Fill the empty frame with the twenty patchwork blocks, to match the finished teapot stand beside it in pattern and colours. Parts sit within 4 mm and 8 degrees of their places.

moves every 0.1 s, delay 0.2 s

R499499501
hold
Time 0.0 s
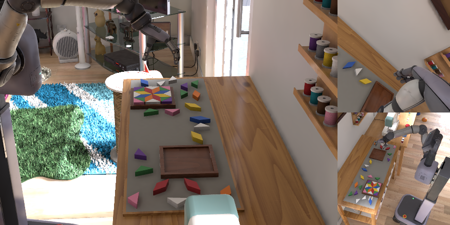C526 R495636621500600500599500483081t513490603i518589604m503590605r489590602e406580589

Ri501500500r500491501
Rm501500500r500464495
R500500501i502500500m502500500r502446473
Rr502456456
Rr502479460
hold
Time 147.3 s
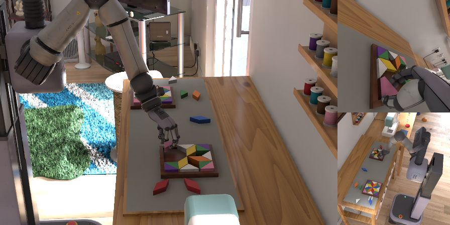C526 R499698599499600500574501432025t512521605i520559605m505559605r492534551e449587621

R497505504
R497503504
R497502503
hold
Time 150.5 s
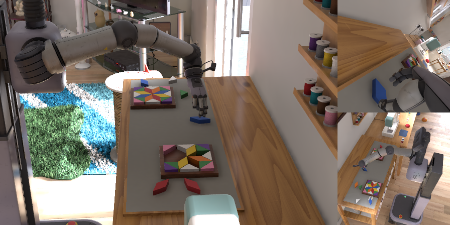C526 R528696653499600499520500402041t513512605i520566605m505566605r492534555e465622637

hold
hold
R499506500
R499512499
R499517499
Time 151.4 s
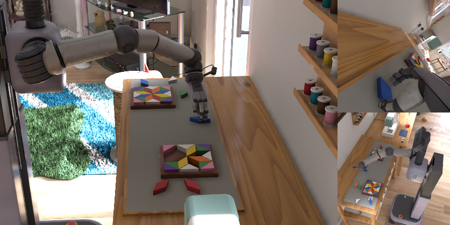C526 R528701653500600500519500402041t513512605i520566605m505566605r492534555e465627638

hold
hold
hold
hold
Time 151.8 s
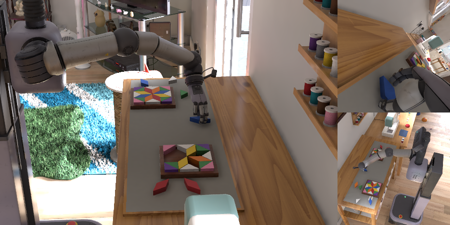C526 R528703653500600500519500402041t513512605i520566605m505566605r492534555e466628638

hold
hold
R499499500
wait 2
Rt500505500i500495500m500495500
hold
Rt500505500m500495500
Rt500504500i500496500m500495500
Rt500504500i500496500m500495500
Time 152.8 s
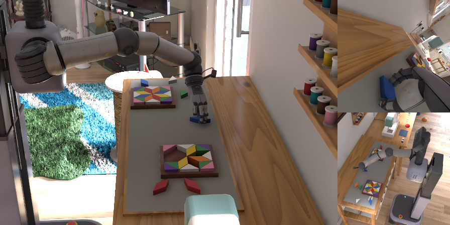C526 R528703653500600500519500402035t513515605i520563605m505563605r492534555e466628638

Rt500504500i500496500m500495500
Rt500502500i500496500m500497500
Rt500499500i500496501m500500499
Rt500504499i499500500m500498499
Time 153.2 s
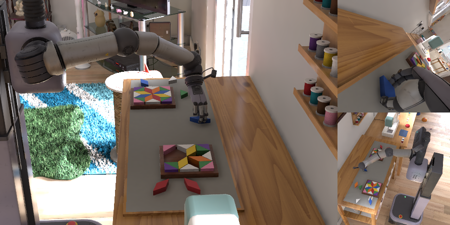C526 R528703653500600500519500402027t513519605i520559605m505558606r492534555e466628638

Rt500508498i499499499m500497498r500500498
R499498500m500497499
R499494500i500498499m500496499r500500497
R499488500
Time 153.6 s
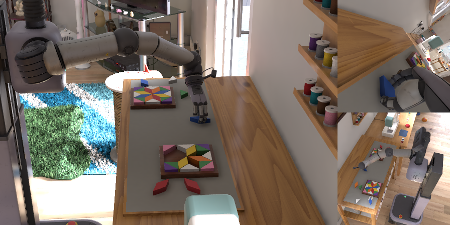C526 R528703653500600500519500402026t513520604i519558605m505558605r492534554e466628638

R499481500t500506499i500497500m500495499r500500498
R498475494500502500500r500500498
R497473482499506499500
R495475465499512498500
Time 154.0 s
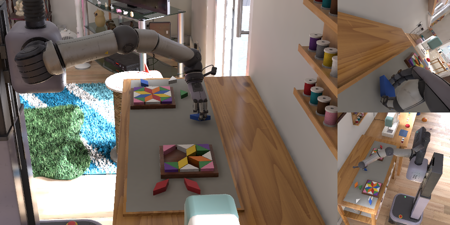C526 R528699653500600500519500402025t513520604i520558605m505557605r492534552e465626638

R492481449499518497500t500507499m500496499r500501499
R491487436499522496500
R490491430498524496500e500477465
R489494427498525496500
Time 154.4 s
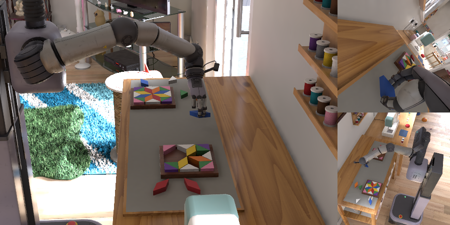C526 R527692642502600499506498400025t513520604i520558605m505557605r492534550e465618632

R489495427497526496500
R489497427497526496500
R489498427496526496500
R489500427496525497500
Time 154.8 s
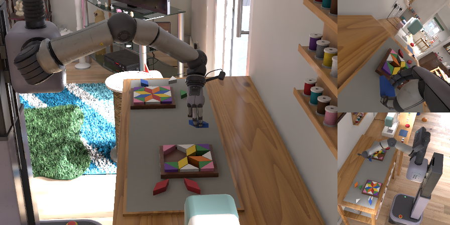C526 R525690619506600496480497402025t513520605i520558605m505557605r492535550e466611621

R489501428496525497500
R490502429496525497500e500507471
R490504432496524497500
R491505440496521498500
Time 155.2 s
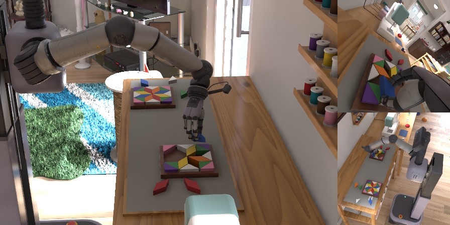C526 R522691596508599490454495411025t513520605i520558605m505557605r492535550e466611609

R493506453497517498500
R495506468497511499500
R497504483498506499500
hold
